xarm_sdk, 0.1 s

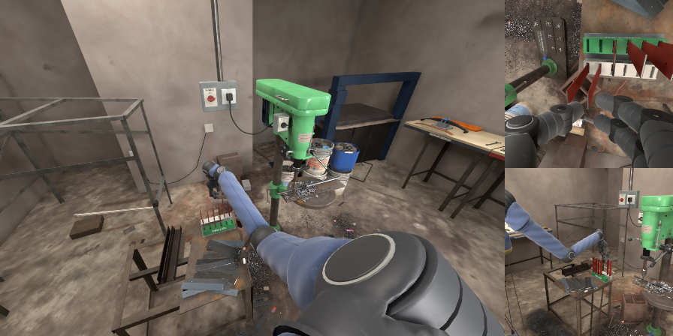R 949 -606 276, 14 -28 -95, 47 86 -19, 13, tips 0 -18 176, 15 18 178, -15 17 179. Base. Head -45 32. Camera 121 -71 1084, 60 -60 -53, -71 -71 0
arm.set_servo_cartesian([949.4, -606.0, 275.7, -168.9, 14.8, 154.1])
arm.set_gripper_position(74)
arm.move_thumb(0.0, -18.3, 176.4)
arm.move_index(15.2, 17.8, 178.5)
arm.move_middle(-15.2, 17.0, 178.5)
base.move(0.0, 0.0, 0.0)
head.move(-45.1, 32.0)

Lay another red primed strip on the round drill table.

arm.set_servo_cartesian([957.6, -616.0, 277.9, -162.3, 14.7, 154.6])
arm.set_gripper_position(76)
arm.move_thumb(0.0, -18.1, 176.0)
arm.move_index(15.2, 17.7, 178.5)
arm.move_middle(-15.2, 17.5, 178.7)
base.move(-0.1, -0.1, 0.0)
head.move(-44.9, 31.9)
